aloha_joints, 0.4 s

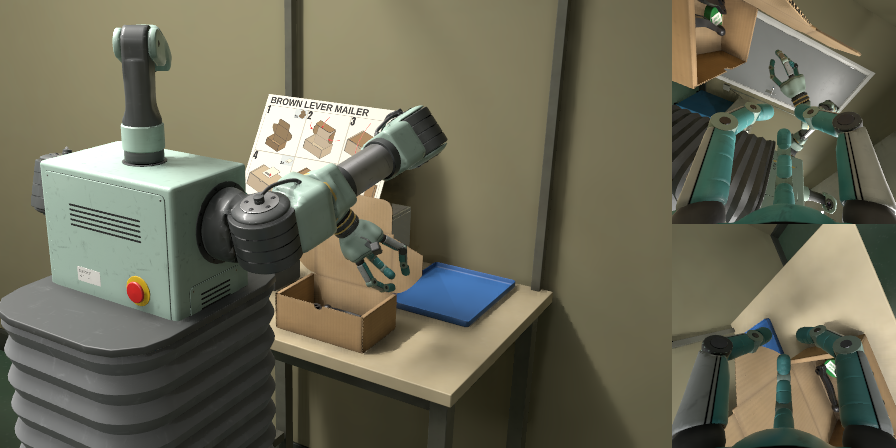R joints 106 13 -128 107 -144 103 130, 550 -169 1025, 45 -49 -75, -26 73 -63, 33, tips 0 -25 146, 21 12 146, -22 12 147. L joints 75 43 -99 59 -27 93 -86, 558 163 1081, -9 -99 -8, 80 -12 59, 29, tips 0 23 147, 19 -11 147, -19 -11 147. Torso joints 458. Base. Camera -888 -911 1703, 80 50 -33, 53 -85 1
[1.317, 0.744, -1.732, 1.025, -0.471, 1.616, -1.497, 0.20, 0.000, 0.023, 0.147, 0.019, -0.011, 0.147, -0.019, -0.011, 0.147, 1.854, 0.234, -2.231, 1.865, -2.513, 1.798, 2.263, 0.24, 0.000, -0.025, 0.146, 0.021, 0.012, 0.146, -0.022, 0.012, 0.147, 0.458, 0.000, 0.000, 0.000]

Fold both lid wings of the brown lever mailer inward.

[1.398, 0.742, -1.890, 0.960, -0.380, 1.576, -1.445, 0.20, 0.000, 0.023, 0.147, 0.020, -0.011, 0.146, -0.020, -0.011, 0.146, 1.853, 0.234, -2.232, 1.865, -2.513, 1.797, 2.264, 0.24, 0.000, -0.024, 0.146, 0.021, 0.012, 0.146, -0.021, 0.012, 0.147, 0.459, 0.000, 0.000, 0.000]
